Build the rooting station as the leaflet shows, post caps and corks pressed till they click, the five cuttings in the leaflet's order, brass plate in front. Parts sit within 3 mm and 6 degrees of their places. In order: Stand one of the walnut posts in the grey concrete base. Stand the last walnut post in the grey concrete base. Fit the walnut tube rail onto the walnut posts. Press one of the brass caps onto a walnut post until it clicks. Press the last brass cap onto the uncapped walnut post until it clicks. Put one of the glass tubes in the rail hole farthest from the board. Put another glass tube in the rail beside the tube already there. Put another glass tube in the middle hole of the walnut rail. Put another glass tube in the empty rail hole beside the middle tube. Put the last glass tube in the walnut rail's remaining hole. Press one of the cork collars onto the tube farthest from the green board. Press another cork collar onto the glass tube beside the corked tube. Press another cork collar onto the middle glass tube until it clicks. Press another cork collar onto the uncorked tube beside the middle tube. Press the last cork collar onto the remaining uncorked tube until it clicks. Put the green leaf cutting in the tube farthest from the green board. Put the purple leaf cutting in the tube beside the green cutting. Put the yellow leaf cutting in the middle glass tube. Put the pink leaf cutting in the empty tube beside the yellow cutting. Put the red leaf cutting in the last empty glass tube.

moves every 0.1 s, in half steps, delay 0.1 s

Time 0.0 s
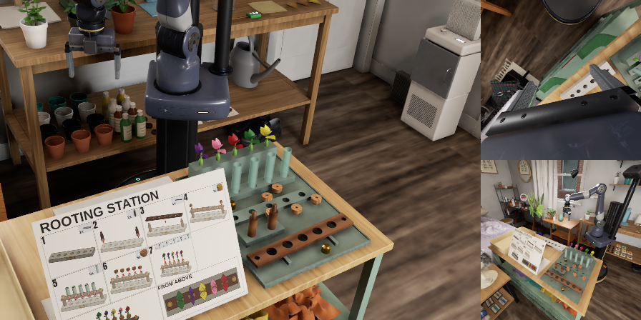C535 R419688601499600501600501507110e457605670

hold
B502498504
B506494515
B512489530
B518485545
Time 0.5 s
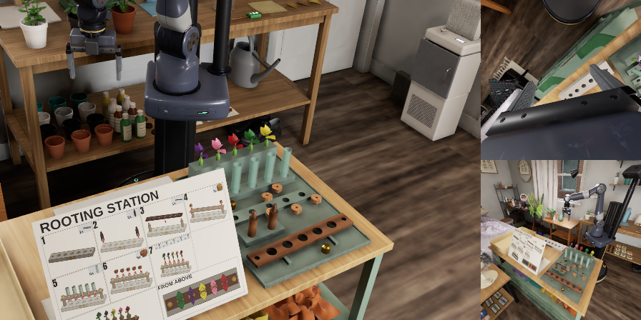C535 R421688598499600500599501510110e457605669

B523481556
B527478564
B529476570
B529475571
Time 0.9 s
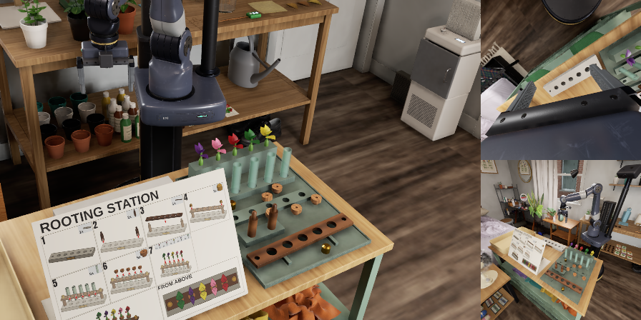C535 R432688580499600500596501528110e456605657

B529476570
B527478564
B523481557
B518484545
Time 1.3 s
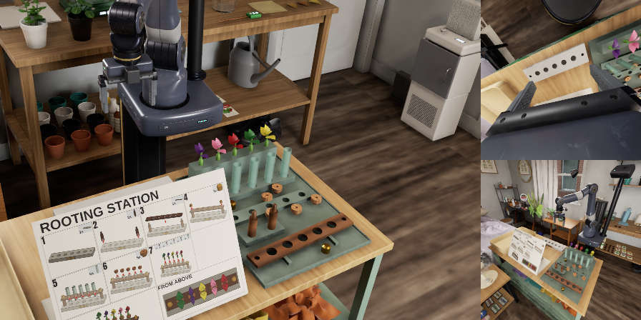C535 R449688562499600500589501546110e457605643

B512489531
B506495515
R501498504
hold
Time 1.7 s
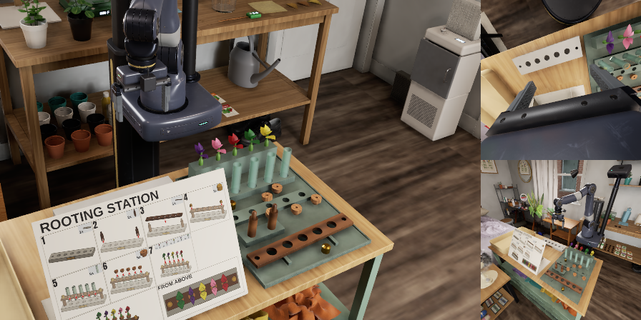C535 R457688556499600500585501553110e458605636

hold
hold
R506496487500502500460
R516490471500506498460
R524488456499514494460
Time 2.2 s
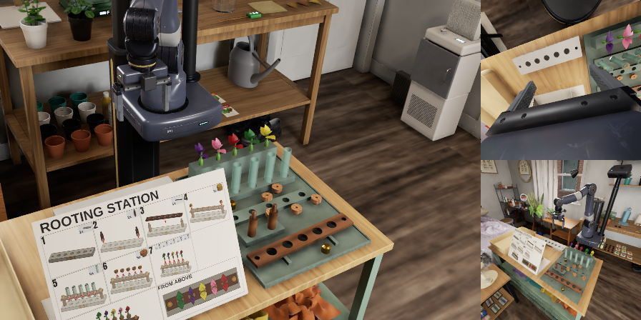C535 R457688556499600500585501552105e458605635

R529486449499522492460
R527486449498528488460
R526486456496532486460
R522486460494534489500
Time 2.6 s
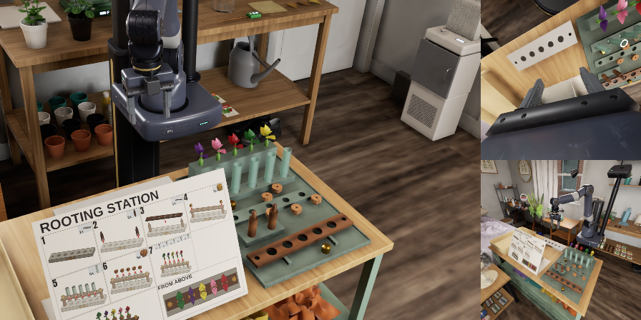C535 R463685545505600499592496539069e459607627

R523488462494534489500
R522488460494534487500
R520488461494534489500
R520486461492534489500
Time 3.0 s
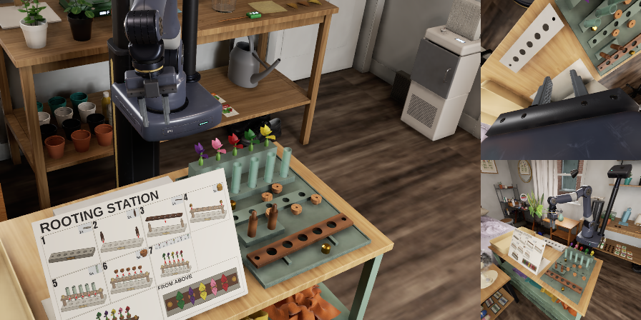C535 R468682536513599493598488515038e459609623

R520486461492534489500
R520488461492534489500
R520488459491534491500
R520486459489534492500
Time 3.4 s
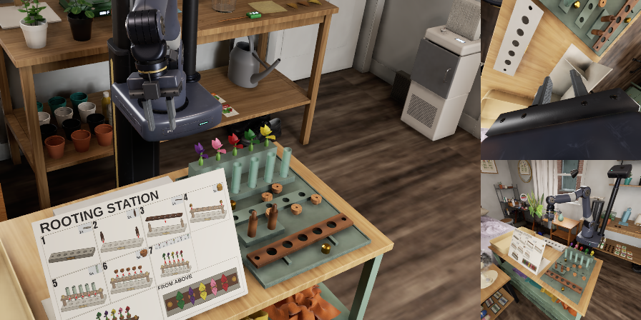C535 R473680527517597484598481490038e460610619

R518486459489534492500
R518486459489534492500
R518486459489534494500
R518486461489534494500
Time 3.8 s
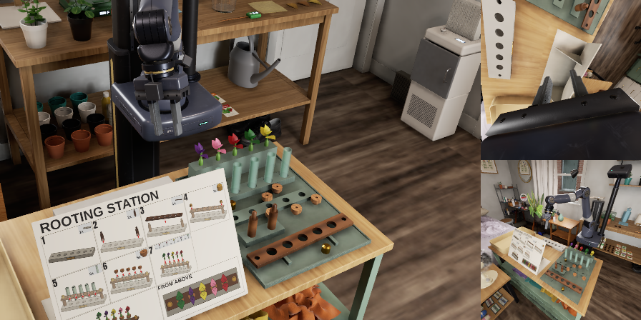C535 R477677518517594471590473467038e461611617

R518486461487532494500
R516488459487534496500
R516488459487534496500
R518486459487534496500
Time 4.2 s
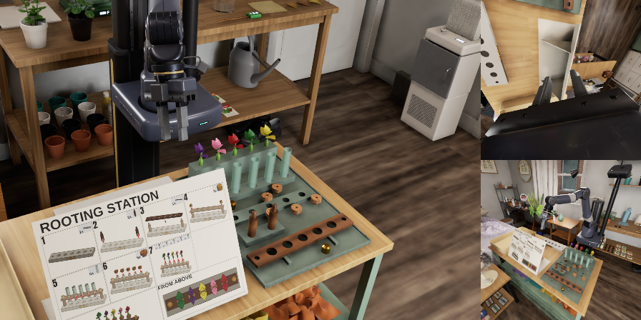C535 R480674510513591461580467450038e464613615

R516486459485534496500
R514488461486534498500
R514486461488534500500
R514488461488534500500
